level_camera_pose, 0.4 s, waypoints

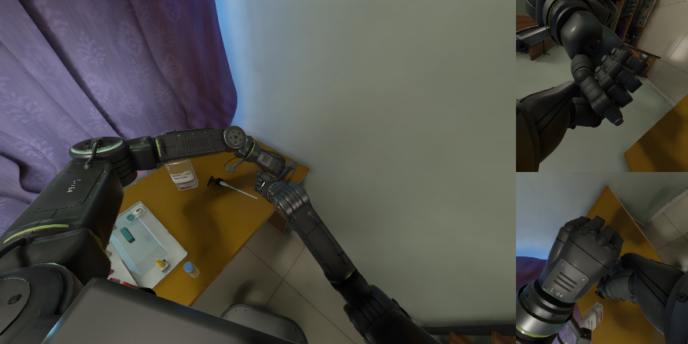R -14 451 390, -75 5 66, 38 85 36, 0, tips 18 54 89, 18 33 58, 5 31 56, -7 28 52, -20 32 44. L 71 477 407, 44 84 32, -77 17 62, 0, tips 17 -53 89, 15 -33 56, 4 -32 55, -8 -34 55, -18 -33 50. Base. Head 14 49. Camera 1397, 0 75 66, 100 0 0
R496613348425505566538585536000t500500500i500500500m500500500r500500500l500500500 L518619352544584532423517562000t500500500i500500500m500500500r500500500l500500500 B500500500 E500500

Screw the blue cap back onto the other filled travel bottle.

R496609346420475555511584554000t504517485i499500496m500505495r500504491l501501500 L519619351550582528426523564000t505483484i498498490m500496494l500500499 E499500
